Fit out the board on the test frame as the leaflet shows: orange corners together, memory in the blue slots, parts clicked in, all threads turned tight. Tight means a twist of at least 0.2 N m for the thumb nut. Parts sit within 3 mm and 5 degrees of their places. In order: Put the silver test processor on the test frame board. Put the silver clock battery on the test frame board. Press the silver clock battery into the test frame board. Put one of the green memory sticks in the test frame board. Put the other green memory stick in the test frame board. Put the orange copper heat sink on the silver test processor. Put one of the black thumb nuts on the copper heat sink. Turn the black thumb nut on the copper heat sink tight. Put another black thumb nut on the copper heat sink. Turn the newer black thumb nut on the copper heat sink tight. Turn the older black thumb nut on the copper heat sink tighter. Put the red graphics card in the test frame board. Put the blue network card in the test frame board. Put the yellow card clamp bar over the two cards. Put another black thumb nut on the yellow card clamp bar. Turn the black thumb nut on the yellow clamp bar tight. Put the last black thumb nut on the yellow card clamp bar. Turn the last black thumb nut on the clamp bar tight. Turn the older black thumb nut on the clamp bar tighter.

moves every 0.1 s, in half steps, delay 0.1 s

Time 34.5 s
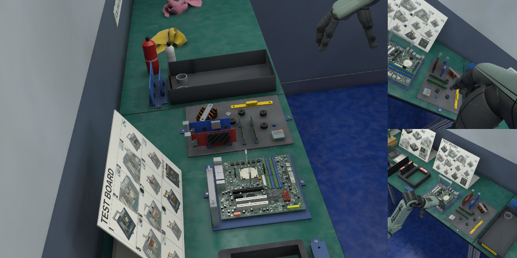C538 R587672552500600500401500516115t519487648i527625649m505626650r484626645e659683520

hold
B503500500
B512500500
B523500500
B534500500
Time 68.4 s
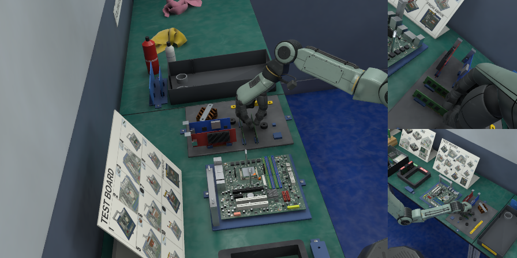C538 R519741563500600500400500494000t520546648i531564650m508565649r486549579e616692517

R502458486499500501500r500500497
R507448463m499495498r500500497
R515448437497500500500r500500497
R519460416496500502500r500501497
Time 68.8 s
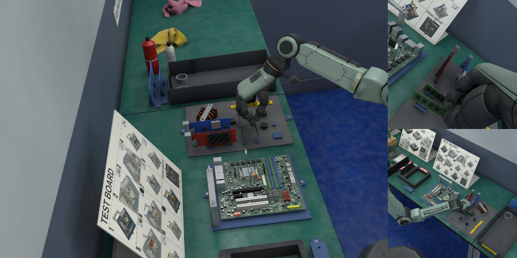C538 R520733559499600500400499494000t519547648i531564650m508565649r486549574e618693515

R520474403496500502500
R521484399496500502500t502513496r500501497
R521488399496500502500
R522492400494500500500r500501497
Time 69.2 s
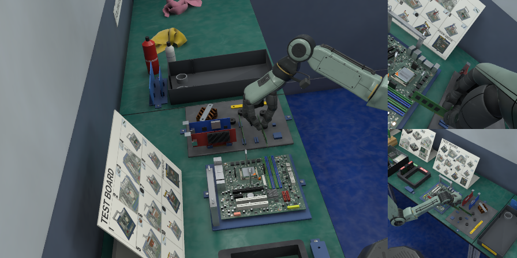C538 R524726539498600498400498495000t519547648i531564650m508565649r486550571e626696506

R522496400494498500500
R519514410496498502500
R516532425496500502500
R511542453
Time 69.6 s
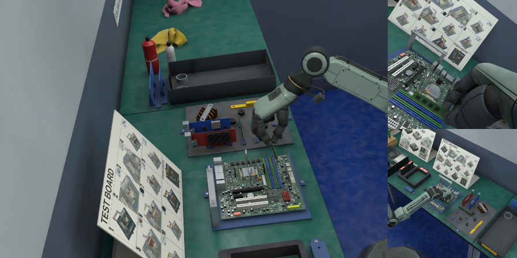C538 R528726517497600495400497494000t519547648i531564650m508565649r486551568e637698499

R505542480
R501526496
R501508499
R500500500499500501500
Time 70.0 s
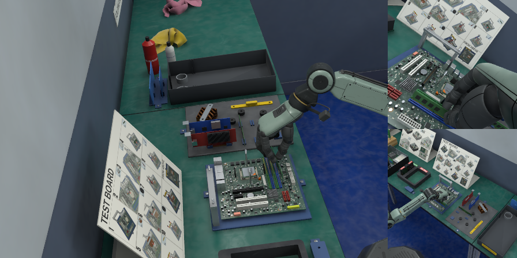C538 R530734511497600494400497495000t519547648i531564650m508565649r486551568e642698497

hold
hold
R499506499499506501500
R496510499497510503500
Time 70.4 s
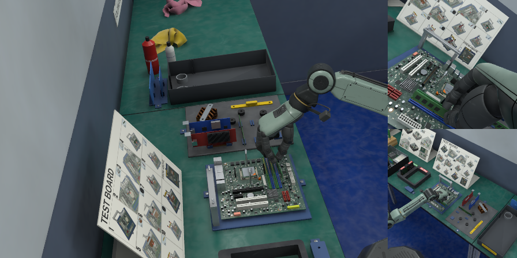C538 R530734510496600494400496495000t519547648i531564650m508565649r486551568e642698497

R497510500497508503500
R500508500
hold
R503502500
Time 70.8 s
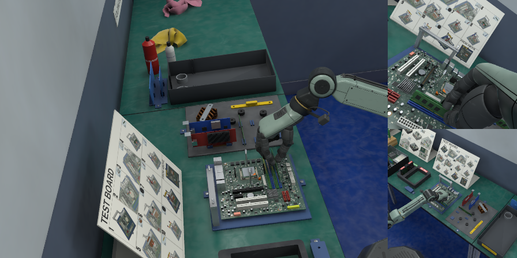C538 R529736510494600492400494500000t519547648i531564650m508565649r486551568e644698496

R503502500
R503502500
R503502500
R503502500
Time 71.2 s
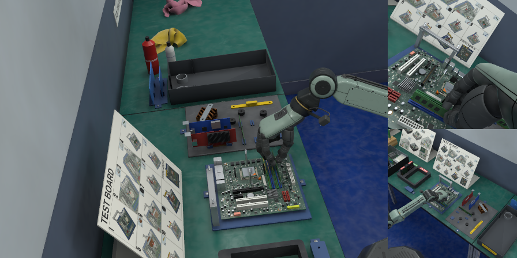C538 R530737510494600492400494500000t519547648i531564650m508565649r486551568e644698496

R501502501503500500500
R499502501
R497502500506500500500
R499502499506500500500
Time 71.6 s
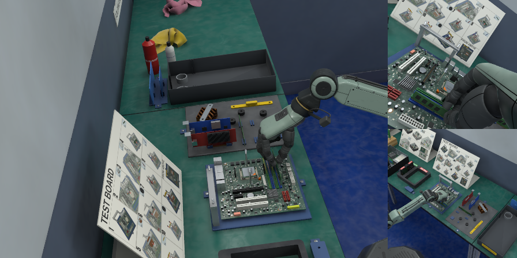C538 R530737510494600493400494500000t519547648i531564650m508565649r486551568e645698496

R500504497507500501500
R498504496507500501500
R500502497508500500500
R500504497508500500500
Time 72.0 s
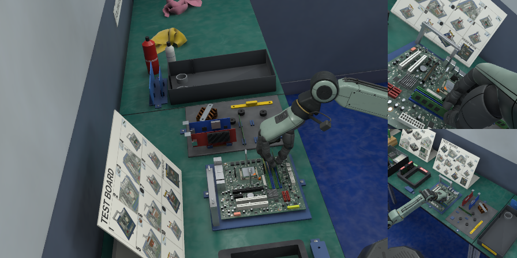C538 R530738510494600499400494500000t519547648i531564650m508565649r486551568e646698496

R500504497
hold
hold
R501506499t503520492i497488495m499490495r500501500
R500510500t504527488i496485493m499487493
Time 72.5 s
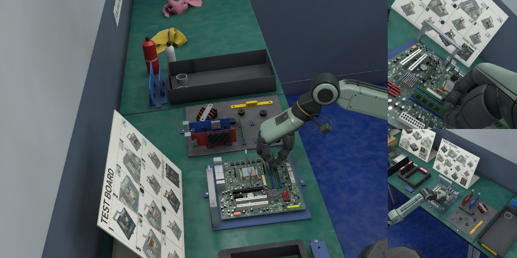C538 R530738510494600502400494500000t519547648i531564650m508565649r486551568e646698496

R500514500t505528488
R500518500i496485494
R500522500
R500524500499500499500
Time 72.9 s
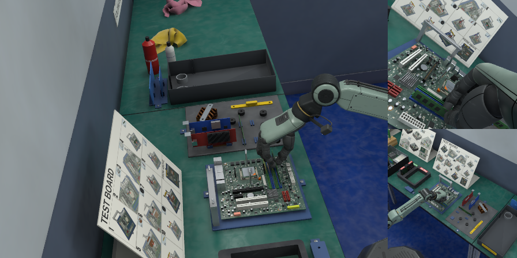C538 R530739510493600502400493500000t519548648i529563649m507565649r486552568e646698496

Rt505529487i498486494
hold
R500514500
R500504500
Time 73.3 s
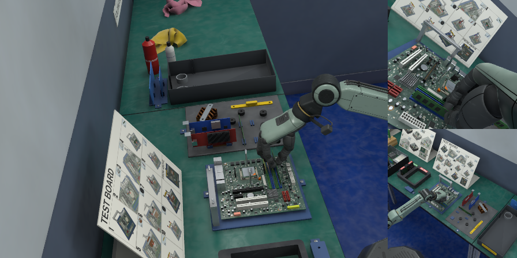C538 R530739510493600502400493500000t518548648i529563650m507565649r486552568e646698496

R500498500
R500496500
R500494500
hold
hold
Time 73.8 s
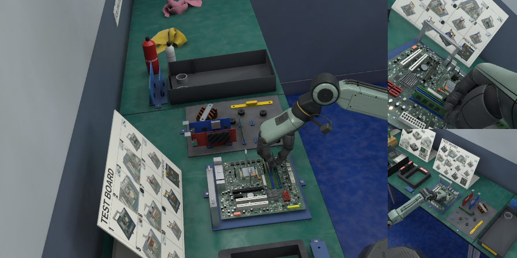C538 R530738510494600502400494500000t518548648i529564650m508565649r486552568e646698496

R500500500
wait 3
Rt503518493i499491496m500492496
Rt500503499i500498499m500499499
Rt500499500i500501500m500501500
hold
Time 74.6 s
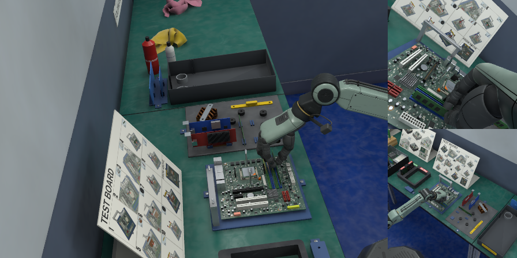C538 R530738510494600502400494500000t519547648i529564650m508565649r486552568e646698496

Rt500499500i499501500m500501500
hold
Rt500497500i499504500m500504500
Rt501494500i501507500m500505500r500498505
Rm500505500r500497508
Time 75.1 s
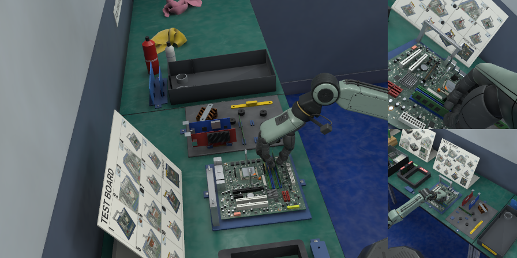C538 R530738510494600502400494500005t518544648i528567650m508569649r486552568e646698496

Ri502504500r500497508
R501490501r500499506
R499468504r500500504
R495448514r500500503
